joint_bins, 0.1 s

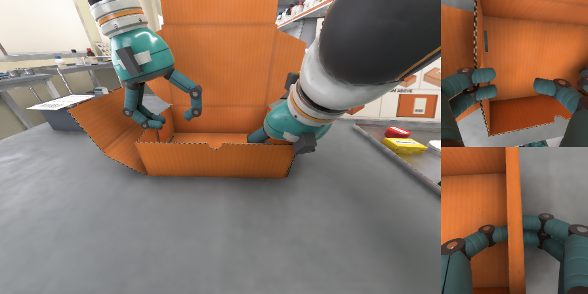R joints 105 47 -113 125 -140 67 31, 453 -113 12, 57 -1 -82, -2 -100 0, 4, tips 0 -9 127, 12 12 130, -12 12 130. L joints 84 55 -71 107 -93 71 -23, 462 89 67, 9 -25 -97, -4 -97 24, 43, tips 0 31 129, 12 -29 130, -12 -28 129. Torso joints 473. Base. Head 0 34. Camera 194 0 193, 83 0 -56, 0 -100 0

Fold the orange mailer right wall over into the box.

127 128 128 128 126 128 129 0 128 126 129 128 129 129 128 129 129 128 128 128 128 128 128 129 95 128 128 128 128 128 128 128 128 128 128 128 128 128 128 128
